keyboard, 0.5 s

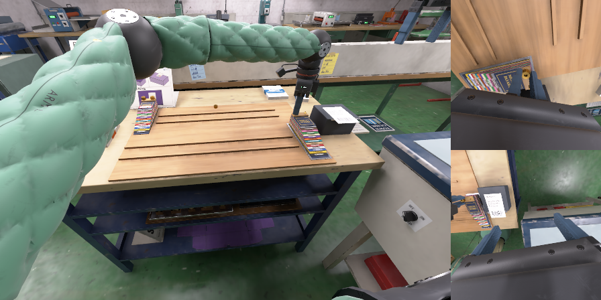R 561 92 607, 0 100 0, 97 0 24, 110. L 266 320 604, 0 100 0, 36 0 93, 17. Camera 400, 0 65 76, 100 1 0

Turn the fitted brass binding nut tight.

L> e50 x17
